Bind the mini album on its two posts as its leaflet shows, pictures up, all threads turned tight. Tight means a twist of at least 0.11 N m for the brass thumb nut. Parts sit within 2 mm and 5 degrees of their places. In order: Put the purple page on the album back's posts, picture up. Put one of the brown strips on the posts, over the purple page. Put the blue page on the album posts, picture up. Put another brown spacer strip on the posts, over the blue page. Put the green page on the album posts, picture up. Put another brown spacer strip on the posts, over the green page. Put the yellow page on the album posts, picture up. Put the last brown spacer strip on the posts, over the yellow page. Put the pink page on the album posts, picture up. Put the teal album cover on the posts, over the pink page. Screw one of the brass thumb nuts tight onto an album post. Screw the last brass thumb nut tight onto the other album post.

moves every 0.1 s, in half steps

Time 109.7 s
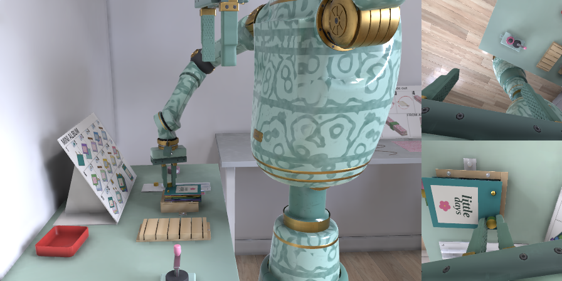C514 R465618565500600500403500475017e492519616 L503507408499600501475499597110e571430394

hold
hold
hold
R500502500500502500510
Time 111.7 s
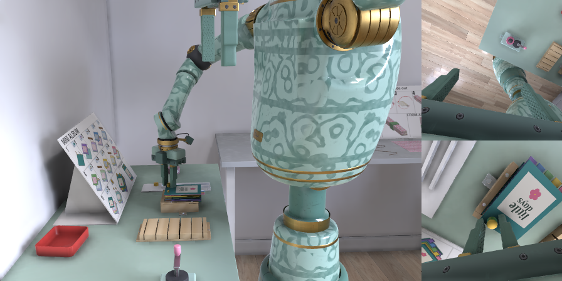C514 R465618565500600500586500449025e489516615 L503507408499600500475499597110e571430394

R502498500500386500500
R500498500500386500500
R500498500500386500500e490490496
R502500500502386500500
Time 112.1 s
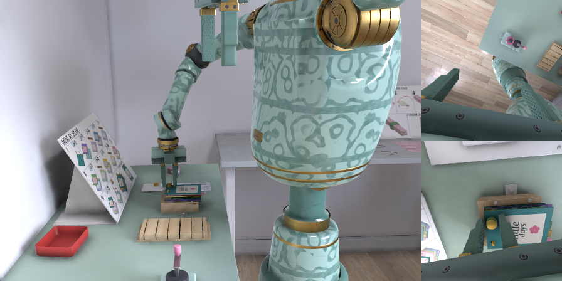C514 R465618565500600500595500530025e488514614 L503507408499600500475499597110e571430394

R500498498500386500500
R500498498500386500500
R500500500500386502500
R500500500500386502500
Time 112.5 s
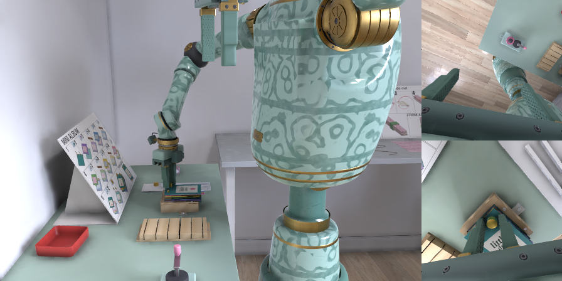C514 R465618565500600500542500591025e487513614 L503507408499600500475499597110e571430395

R502498500502386500500e490488494
R502498500502386500500
R500498502500386500500
R500500502500386500500
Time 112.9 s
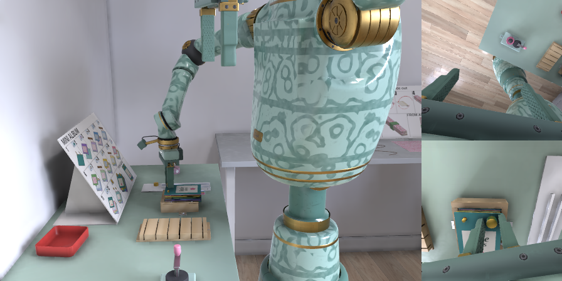C514 R465617565500600500461500592025e485511612 L503507408499600500475499597110e571430394

R500498500500386500500
R500498500500386500500
R500498500500386500500e488488492
R500500500500410500500
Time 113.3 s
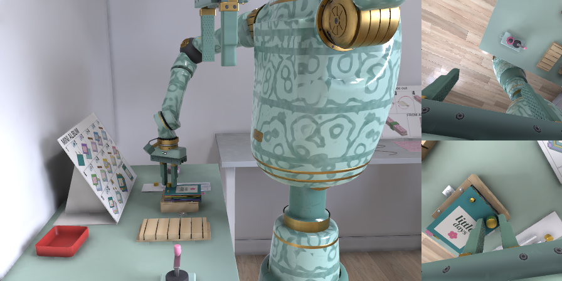C514 R465617565500600500406500534025e484509611 L503507408499600501475499597110e571430394

R500498498500454500500
R502500500
hold
R502500502500502500475
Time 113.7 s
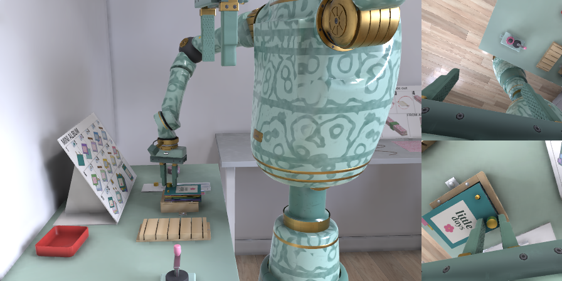C514 R465617565500600500403500523025e483509611 L503507408499600500475499597110e571430394

R500498500
hold
hold
R500498500500524500500
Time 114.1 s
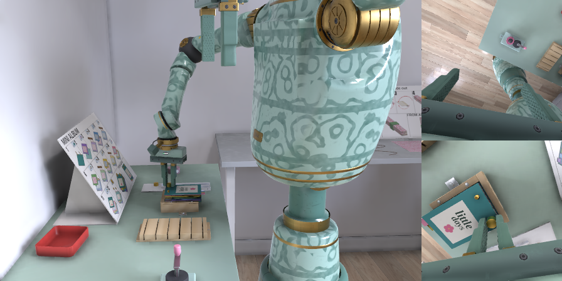C514 R465617565500600500403500525017e483509611 L503507408499600500475499597110e571430394

R500500500500568500500
R502500500500602500500
R500500500500612500500
R500500500500614500500
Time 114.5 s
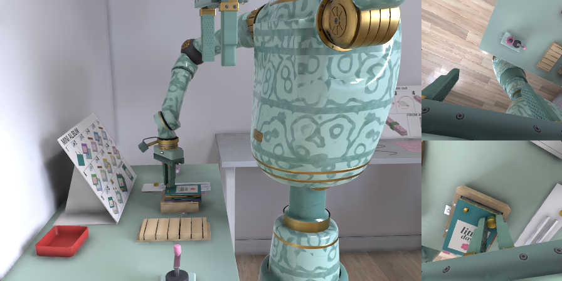C514 R465617565500600500444500583017e484511612 L503507408499600500475499597110e571430394

R500500500500614500500
R502500500498614500500
R502500500498614500500
R500500500500614500500e504504502
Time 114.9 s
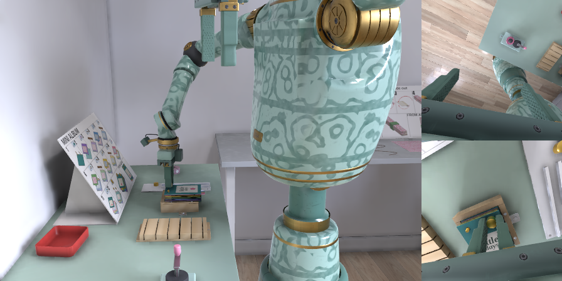C514 R465617565500600500524500597017e486512613 L503507408499600501475499597110e571430394

R500500500500614500500
R500500500498614500500
R500500500498614500500
R500500500500616500500
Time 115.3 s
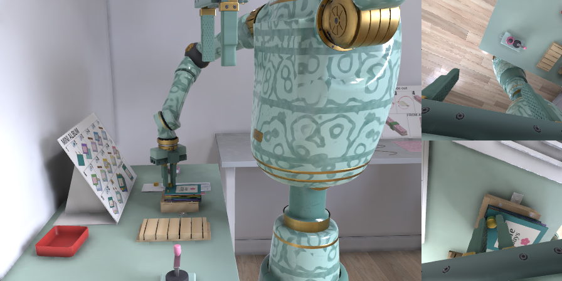C514 R465617565500600500588500547017e488514614 L503507408499600501475499597110e571430394

R500500500500616500500e502504500
R500500500498614500500
R500500500498614500500
R502500500500614500500
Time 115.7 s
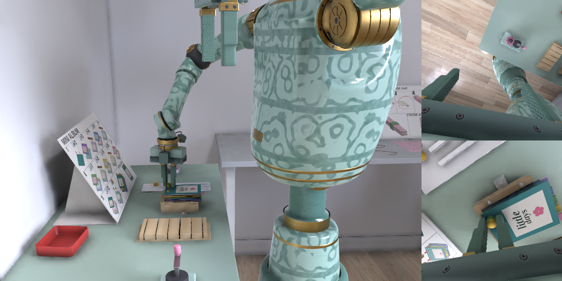C514 R465618565500600500594500466017e489515614 L503507408499600501475499597110e571430394

R502500500500614500500
R500500500500614500500
R500500500498614500500e502502502
R500500500498614500500
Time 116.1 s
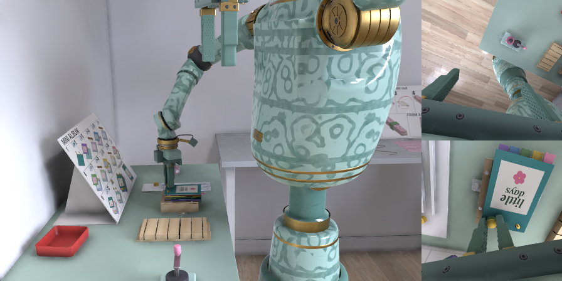C514 R465618565500600500538500408017e490516615 L503507408499600501475499597110e571430394

R500500500500614500500
R500500500500614500500
R502500500498614500500
R502500500498616500500
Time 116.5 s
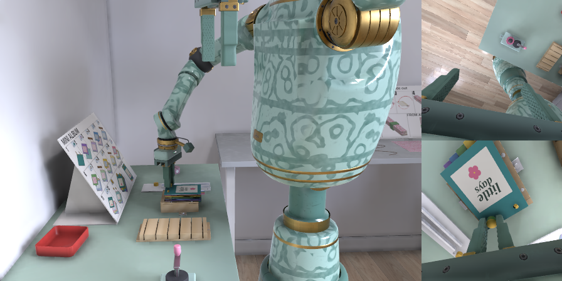C514 R465618565500600500457500410017e491518616 L503507408499600501475499597110e571430394

R502500500498616500500
R500500500498614500500e502502500
R500500500500614500500
R500500500500588500500
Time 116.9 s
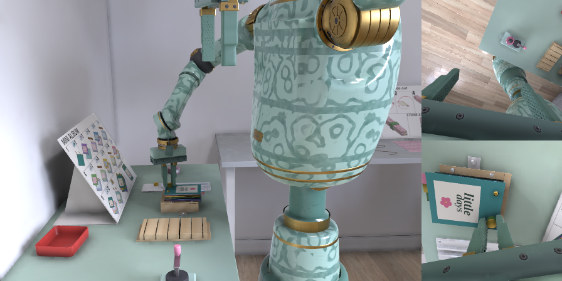C514 R465618565501600500405501470017e492518616 L503507408499600500475499597110e571430394

R500500500500544502500
hold
R500500500500502500500
hold
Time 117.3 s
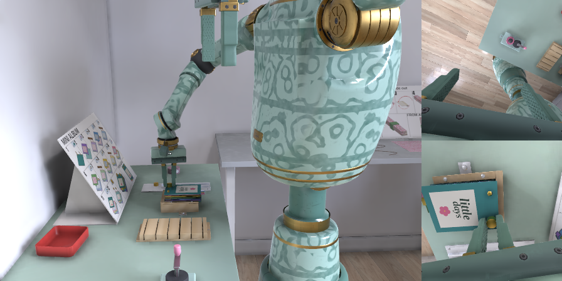C514 R465618565500600500402500481017e492519616 L503507408499600501475499597110e571430394

hold
R500500500500500500510
R500500500500500500508
hold
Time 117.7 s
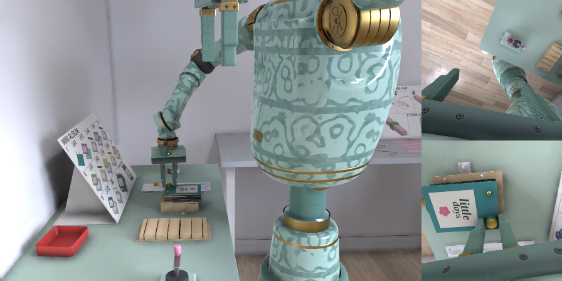C514 R465618565500600500402500481025e492519616 L503507408499600501475499597110e571430394

hold
R502500500500474500500
R502498500500430500500
R500498500500398500500
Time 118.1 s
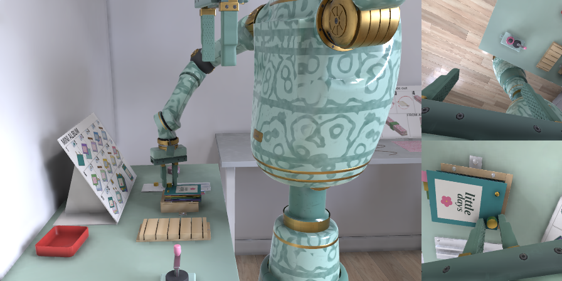C514 R465618565500600500413500450025e492519616 L503507408499600500475499597110e571430394

R500500500500388500500
R500500500500386500500e492492498
R500498500500386500500
R500498500500386500500
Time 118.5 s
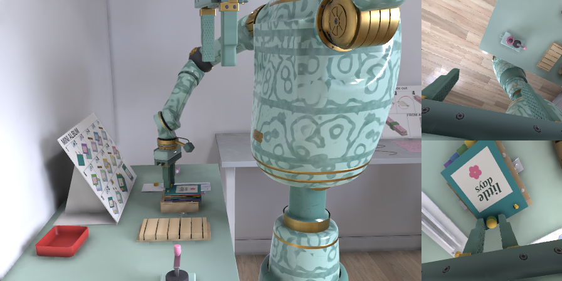C514 R465618565500600500478500402025e491517616 L503507408499600501475499597110e571430394

R502500500500386500500
R502500500502386500500
R500500500502386502500e490490496
R500498500500386500500
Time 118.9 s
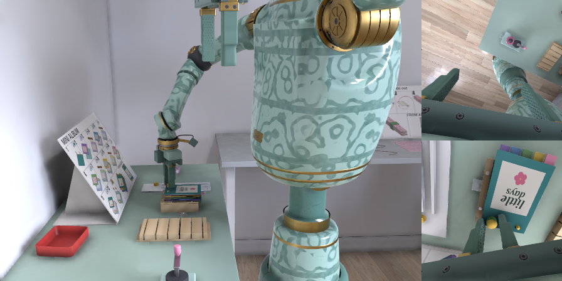C514 R465618565500600500558500419025e490516615 L503507408499600500475499597110e571430395

R500498500500386500500
R500500500500386500500
R500500500502384500500
R500498500502386500500
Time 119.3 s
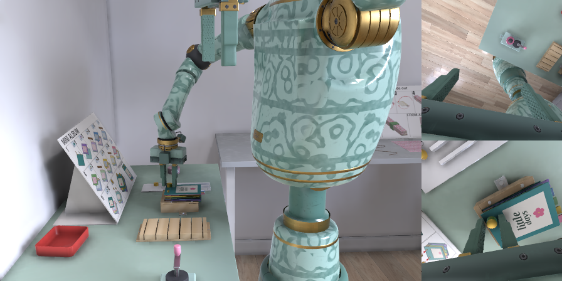C514 R465618565500600500599500489025e489515615 L503507408499600500475499597110e571430395

R502498500500386500500e492490496
R502500500500386500500
R500500500500386502500
R500500500500386500500
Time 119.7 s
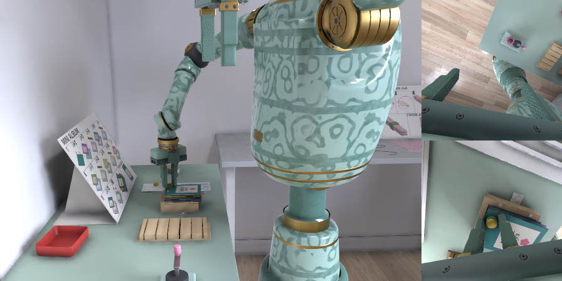C514 R465618565500600500575500566025e487514614 L503507408499600500475499597110e571430394

R500498500502386500500
R500498498500386500500
R500500500500386500500e490490494
R500500500500386502500
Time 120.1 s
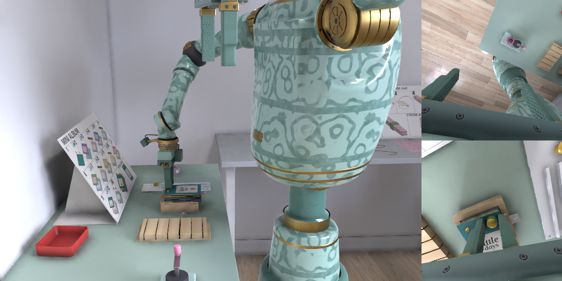C514 R465618565500600500502500600025e486512613 L503507408499600500475499597110e571430394

R500498500500384502500
R502500500502384500500
R500500500502386500500
R500498500500386500500
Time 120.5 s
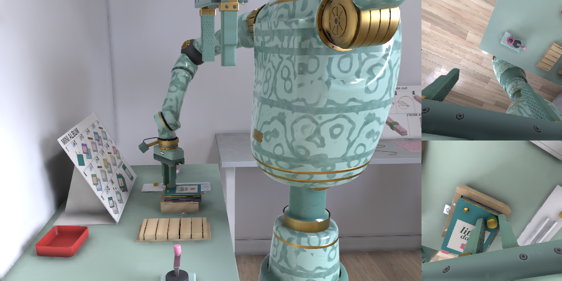C514 R465618565500600500427500568025e484511612 L503507408499600500475499597110e571430394

R500498500500386500500e490488494
R502500500500410500500
R500500500500456500500
hold
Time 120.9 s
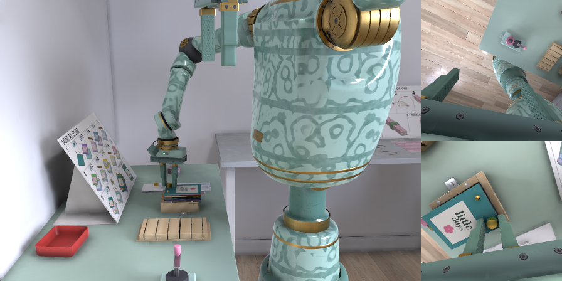C514 R465618565500600500403500523025e483509611 L503507408499600501475499597110e571430394

R502498500500500500500
R502498500500500500475
hold
hold
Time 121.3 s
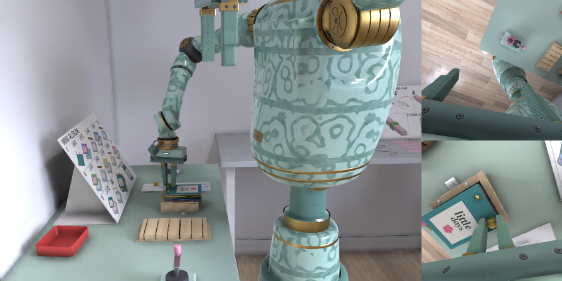C514 R465617565500600500403500523017e483509611 L503507408499600500475499597110e571430394

R500500500
R500500500500526500500
R500500500500570500500
R500500500500602500500
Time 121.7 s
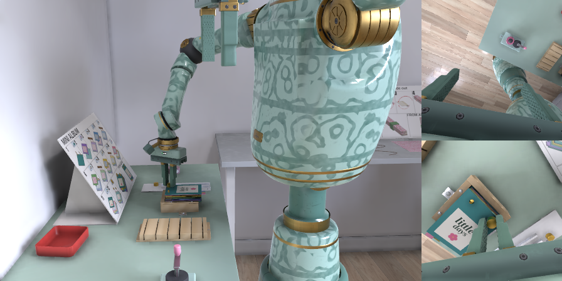C514 R465617565500600500416500553017e484510611 L503507408499600500475499597110e571430394

R500500500500612500500
R500500500498614500500
R502500500498614500500
R502500500498614500500e504504502
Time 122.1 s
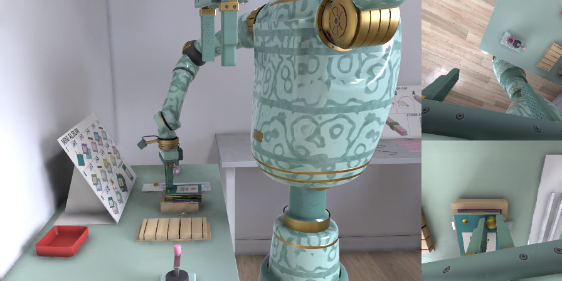C514 R465618565500600500483500599017e486512613 L503507408499600500475499597110e571430394

R502500500500614500500
R500500500500614500500
R500500500498614500500
R500500500498614500500
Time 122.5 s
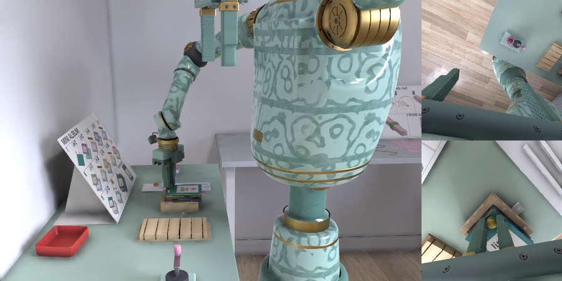C514 R465618565500600500561500579017e487513613 L503507408499600501475499597110e571430394

R500500500498614500500
R500500500498614500500
R500500500498614500500
R500500500500614500500e502504500
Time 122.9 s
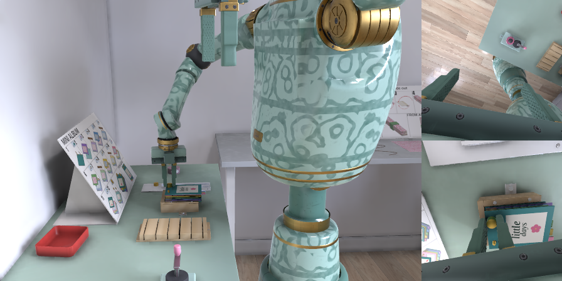C514 R465618565500600500600500507017e489515614 L503507408499600501475499597110e571430394

R500500500500614500500
R500500500500614500500
R500500500498614500500
R500500500498614500500
